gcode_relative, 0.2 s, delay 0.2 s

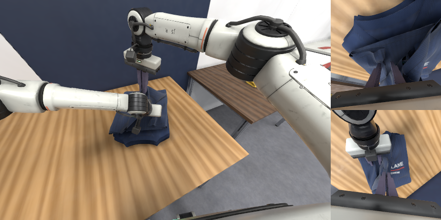R 593 31 219, 13 12 -98, 50 85 17, 4. L 564 5 80, 57 -13 -81, 25 97 1, 34. Base. Head -8 45. Camera 150 -11 519, 70 -10 -71, -14 -99 0

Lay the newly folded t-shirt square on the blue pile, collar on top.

T1 G91 G1 X0.0 Y0.0 Z0.0 A0.0 B0.0 C0.0 S4.1
T2 G91 G1 X0.0 Y0.2 Z0.7 A0.0 B-0.1 C-0.3 S30.7
